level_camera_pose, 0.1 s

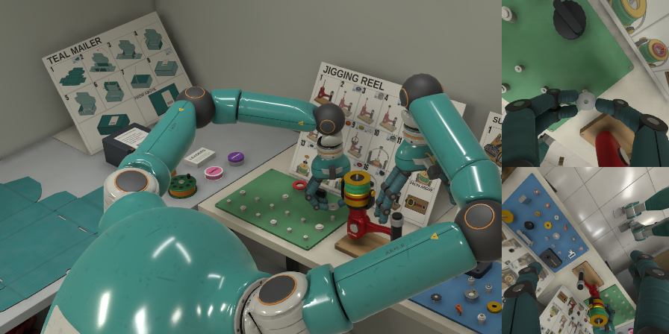R 246 899 1307, 0 100 1, -97 0 -24, 126, tips 0 -75 146, 12 74 147, -12 74 147. L 107 1116 1639, 1 100 0, 100 -1 2, 21, tips 0 22 130, 12 -17 131, -12 -17 130. Base. Camera 1153, -4 52 85, 100 8 0
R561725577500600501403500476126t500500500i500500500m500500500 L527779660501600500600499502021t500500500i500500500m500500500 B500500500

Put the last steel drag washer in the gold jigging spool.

R562725577 L527768660500600500600500502006t500495498i500504498m500504498
